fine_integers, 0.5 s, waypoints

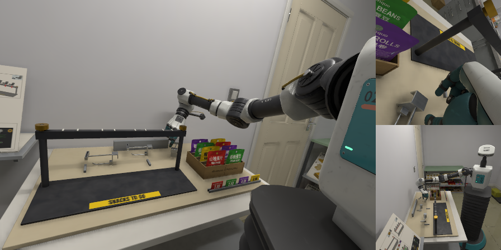R 368 -593 936, 26 5 -97, 4 100 6, 20, tips 15 22 124, 15 71 125, 6 43 74, -10 40 66, -22 39 60. Base. Camera 292 193 1230, 2 -97 -24, -99 -5 14
36812,-59263,93581,711,28809,806,1984,1499,2241,12445,1519,7112,12536,613,4339,7440,-1009,4000,6627,-2151,3911,5964,0,0,0

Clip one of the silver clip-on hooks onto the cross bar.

36144,-59174,90937,308,28754,880,2037,1454,2178,12434,1502,7132,12538,606,4341,7419,-1017,4005,6642,-2132,3926,5950,-13,-9,-2
